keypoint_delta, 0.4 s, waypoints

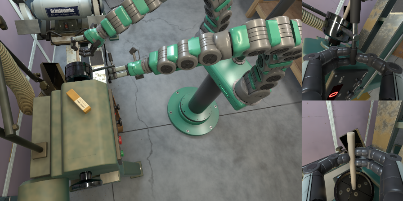R -263 712 561, -78 57 -25, 56 82 13, 6, tips 0 -13 129, 12 11 131, -12 10 130. L -88 691 432, -86 51 -1, 44 74 51, 7, tips 0 14 129, 12 -11 131, -12 -11 130. Camera 897, 9 90 42, 99 -10 0

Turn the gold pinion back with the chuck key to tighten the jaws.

R499500503502505500497497499t500499501 L506497503497495497504506505t500488492i500511494m500510495
